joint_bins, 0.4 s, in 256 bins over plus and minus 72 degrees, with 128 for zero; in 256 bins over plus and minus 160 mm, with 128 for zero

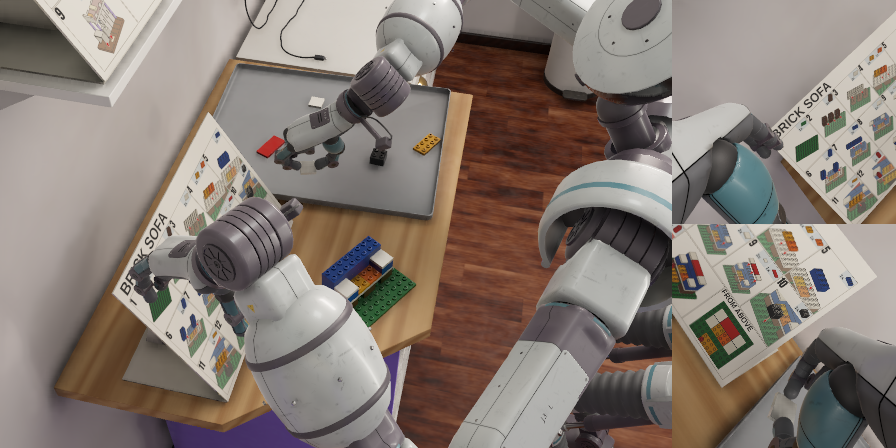R joints 136 25 -99 117 52 -69 61, 697 114 99, 21 -13 -97, 80 60 9, 13, tips 24 34 134, 26 79 136, 9 55 80. L joints 53 76 27 108 79 -100 12, 578 605 301, 0 0 -100, -100 0 0, 119, tips 21 14 152, 30 -130 154, 6 -130 154. Torso joints 288. Base. Camera 107 1064 1183, 32 -58 -75, -87 -49 1

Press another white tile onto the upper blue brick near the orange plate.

130 110 130 135 133 96 168 0 128 128 128 128 128 128 128 128 128 128 127 128 128 127 128 128 255 128 128 128 128 128 128 128 128 128 130 128 128 128
